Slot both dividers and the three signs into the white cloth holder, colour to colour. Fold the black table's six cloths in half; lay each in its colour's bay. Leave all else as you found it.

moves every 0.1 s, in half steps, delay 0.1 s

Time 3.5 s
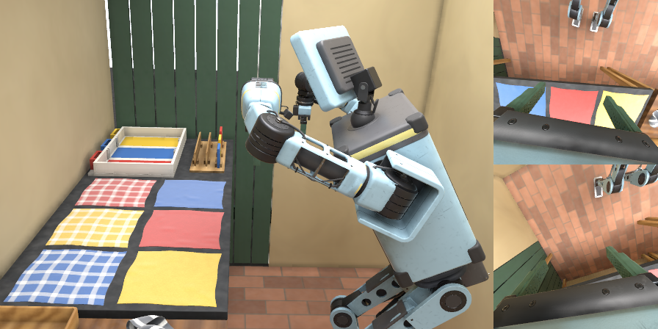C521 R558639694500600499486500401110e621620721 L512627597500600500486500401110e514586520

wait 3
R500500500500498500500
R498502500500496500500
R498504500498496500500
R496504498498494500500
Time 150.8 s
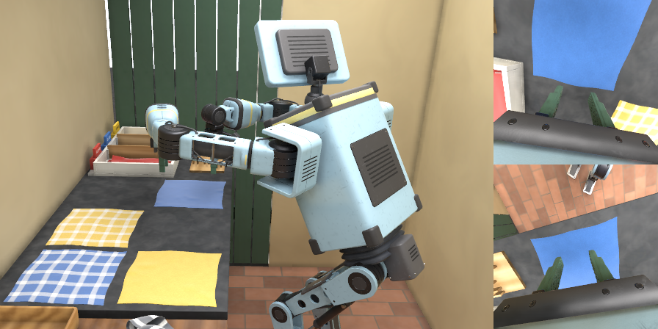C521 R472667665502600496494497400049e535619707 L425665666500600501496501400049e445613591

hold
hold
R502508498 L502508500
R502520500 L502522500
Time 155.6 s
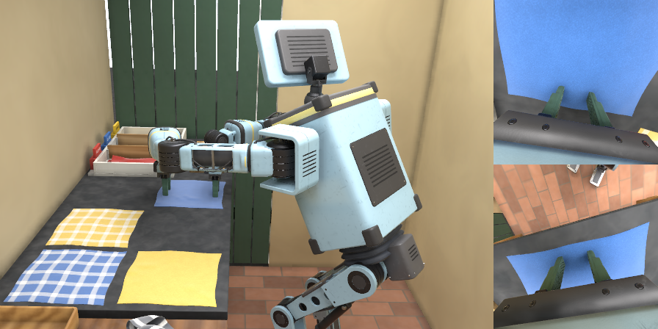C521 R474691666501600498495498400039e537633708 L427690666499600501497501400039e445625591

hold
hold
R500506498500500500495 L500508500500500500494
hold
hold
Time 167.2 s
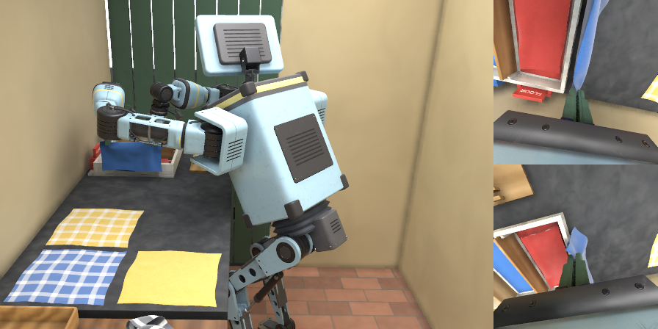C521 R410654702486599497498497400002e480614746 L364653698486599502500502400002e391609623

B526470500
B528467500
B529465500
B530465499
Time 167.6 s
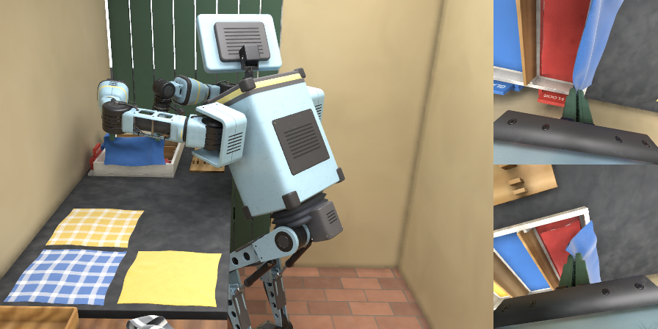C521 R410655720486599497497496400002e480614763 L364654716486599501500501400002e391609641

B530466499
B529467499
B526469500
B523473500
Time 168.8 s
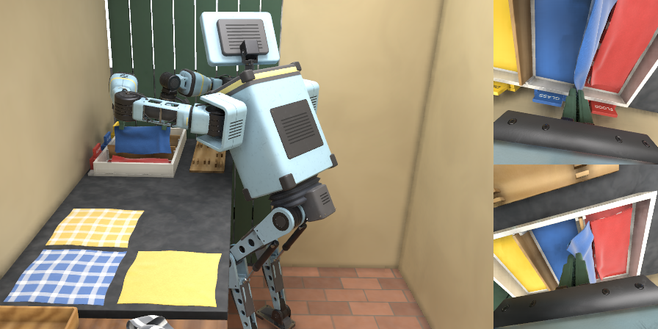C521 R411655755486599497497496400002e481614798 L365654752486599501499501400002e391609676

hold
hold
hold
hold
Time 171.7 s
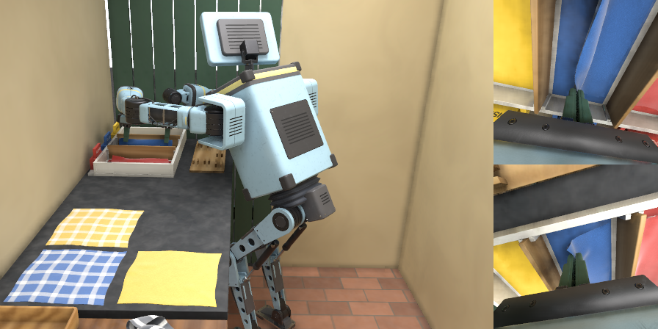C521 R410677774485599497499497400002e487628808 L364675773486599502499502400002e396619698

R501522514e504504506 L499522514
R501520510 L499520512
R499516510 L499516510
R499516510 L499514510
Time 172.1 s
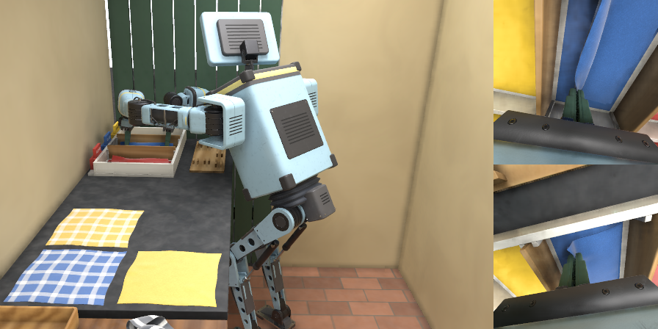C521 R410682777485599497498497400002e488629810 L364680776486599502499502400002e397621702

R499516508 L499514510
R501516508 L499516508
R501514508 L502514506
R500510506 L502512506
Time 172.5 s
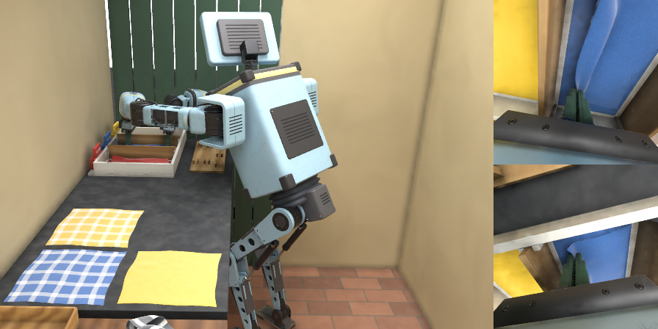C521 R410686779485599497498497400002e489631810 L364683778485599502499502400002e399623705

R500508504 L500508506
R500506502 L498506504
hold
hold
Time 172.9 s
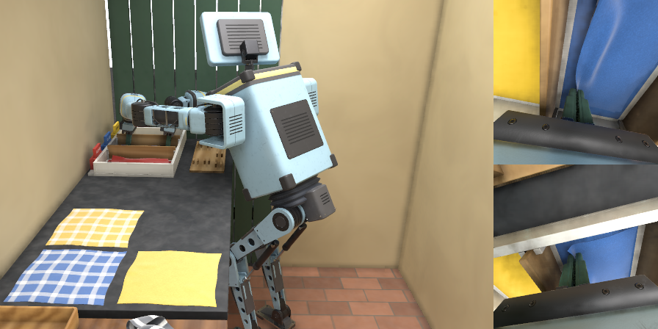C521 R410687780485599497498497400002e489632811 L364685780485599502499502400002e399624706

hold
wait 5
R500502500500500500514 L500500500500500500514
hold
hold
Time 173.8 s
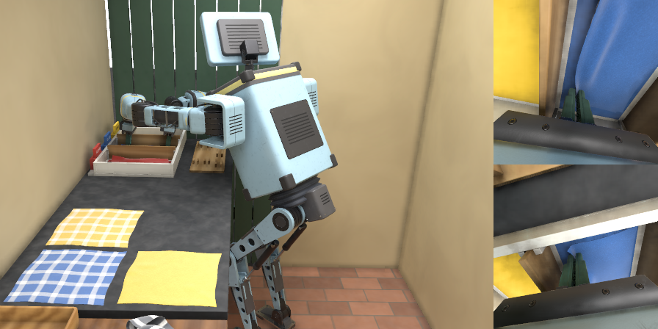C521 R410688780485599497498497400008e489632810 L364685779485599502499502400012e399624706

hold
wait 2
R498494500 L500496500
R498490500 L500490500
R500482498 L500482500
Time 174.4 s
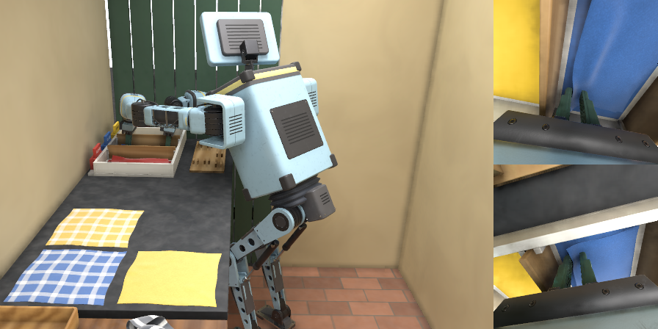C521 R410687780485599497498497400016e489632810 L364685780485599502499502400016e399624706

R502478498 L500478498
R500476500 L500476498
R500474500 L500474498
R500472500 L500472498
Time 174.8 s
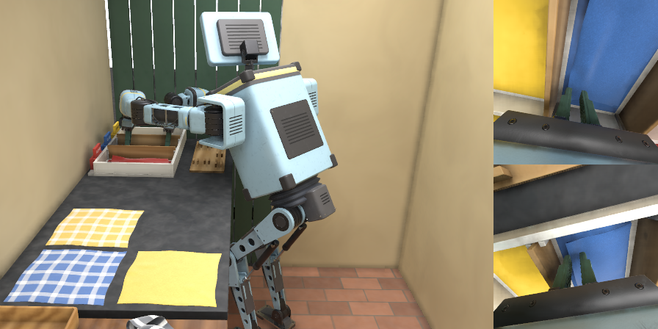C521 R410682780485599497498497400016e489630811 L364680779485599502499502400016e399622706

R500468498500500500504 L500468496500500500504
R500464496 L502464494
R501462492500502500503 L503462492500500500507
R505464486500506498500e494474496 L509464493498504498500
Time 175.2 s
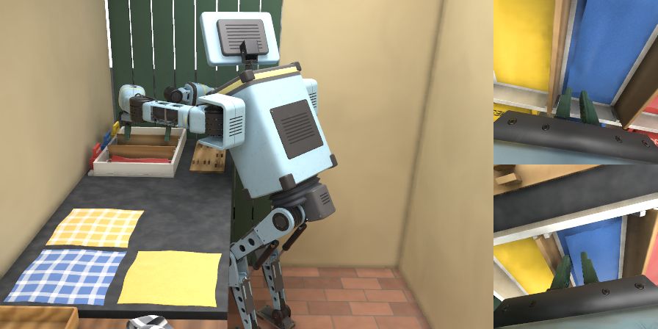C521 R410675779485599497498497400023e488627811 L364672778485599502499502400016e398618704

R512468477500510498504 L517470491498510498511
R519478463498516496500 L529478490498518498500
R525488454498524494504 L537488489498524496504
R530492448498528494500 L543494489498528494500
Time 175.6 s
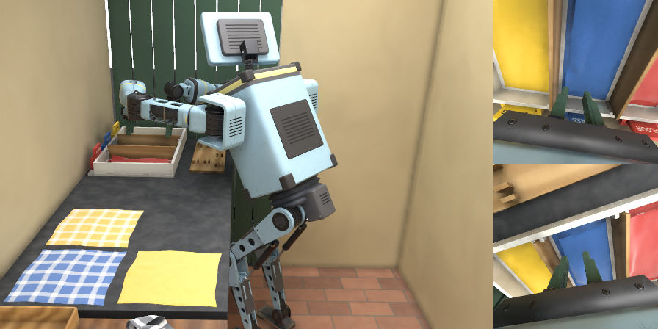C521 R413669773488599497488496401031e487623810 L369667776487599502489501401031e397615701

R532494448498528494504 L545496489496528494505
R532494448496528494500 L545496489496528494500
R532494448496528494505e491498485 L547496489498528494504
R532494446497528492500e489492483 L545496489498528494500
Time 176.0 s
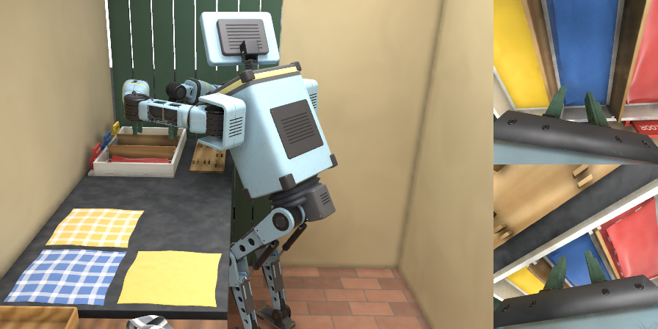C521 R420667761492600498467496406040e485623807 L378666774491600503468500405040e395615696

R532494446497528492504e489500481 L545496489496528494504
R532494446498526494500e487500479 L545496489496528494500
R530494448498526494503e488500477 L545494489498526494503
R527494452498524494500e489500479 L541496489498524496500
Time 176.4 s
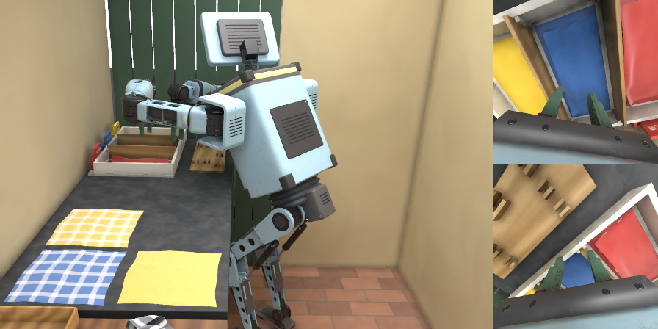C521 R427665749497600498448497414047e483622803 L388665771496600502449500414047e394615693

R525496460498522496500e493494485 L535496490498522496500
R518498471498516496500e495490490 L526498494498516496500
R511498481498510498500 L516498497498510498500
hold
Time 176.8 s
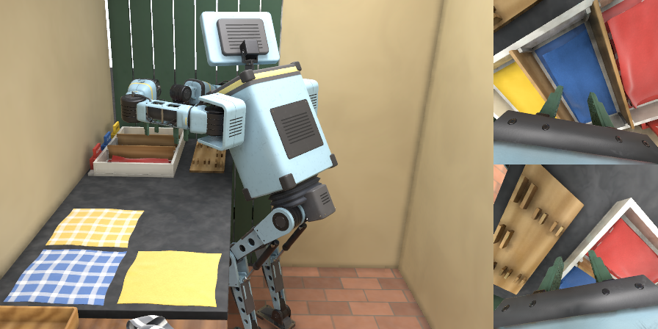C521 R431664741500600497436498423047e481621799 L395664769499600502437500422047e393614691

L502500500
R500500500
hold
B499501500
B498503502
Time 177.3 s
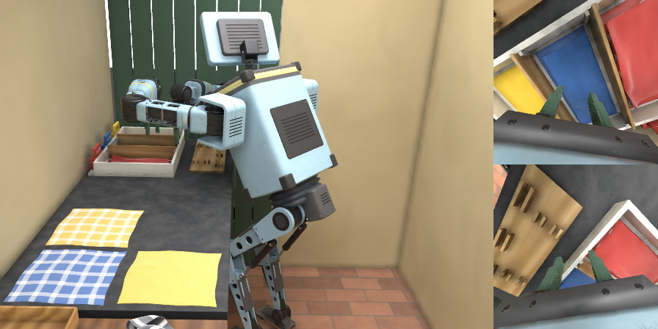C521 R432664741500600497436498424047e481621799 L396664769499600501436500423047e393614691

B496506505
B493511509
B490516512
B488521515
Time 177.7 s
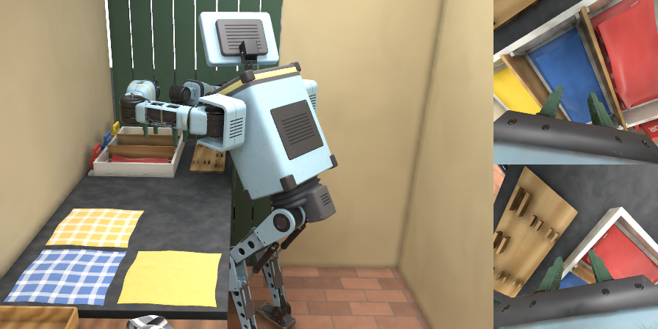C521 R430664735500600496437497422047e479621795 L394664763499600501438500422047e393614686

B485524518
B483527520
L500500498 B481530523
B480533525
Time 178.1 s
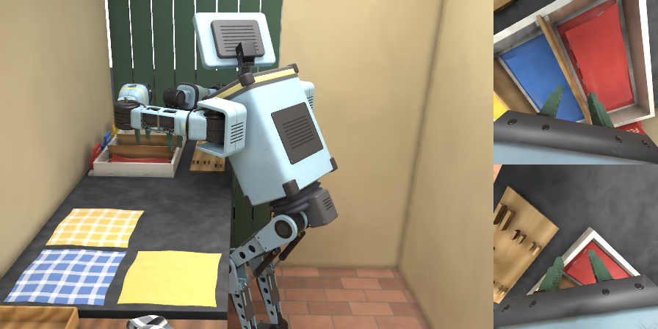C521 R427664716501600497442498419047e473621780 L389664742499600501442500418047e392614667

B478534526
B477536527
B477536528
B477536528
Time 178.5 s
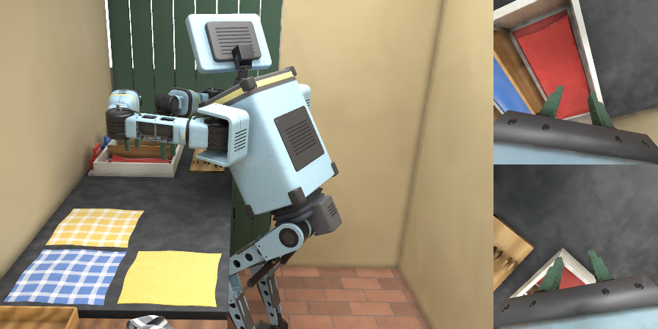C521 R424664690501600497448498414047e464621758 L384664713499600501449500414047e393614639

B477536527
B478535526
B479533525
B480531524
